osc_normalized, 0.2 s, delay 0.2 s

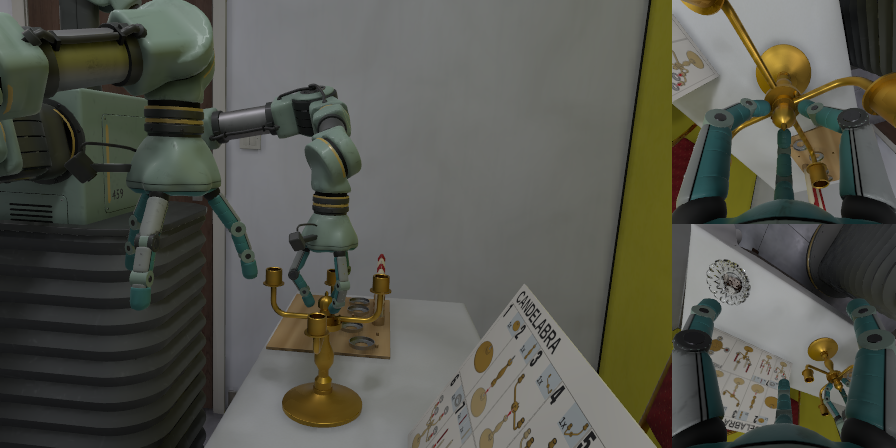R 329 -329 309, 0 0 -100, 0 100 0, 142, tips 0 -82 147, 71 41 147, -71 41 147. L 466 -41 193, -1 0 -100, -100 -6 0, 37, tips 0 27 146, 23 -13 146, -22 -13 146. Base. Camera 551 -845 464, -9 98 -17, 99 10 4

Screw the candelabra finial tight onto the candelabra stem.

[0.000, 0.000, 0.000, 0.000, 0.000, 0.000, -1.00, 0.000, 0.000, 0.000, 0.000, 0.000, 0.000, 0.000, 0.000, 0.000, 0.001, -0.004, -0.001, 0.003, -0.012, 0.656, 0.47, 0.000, 0.000, 0.000, 0.000, 0.000, 0.000, 0.000, 0.000, 0.000, 0.000, 0.000, 0.000]
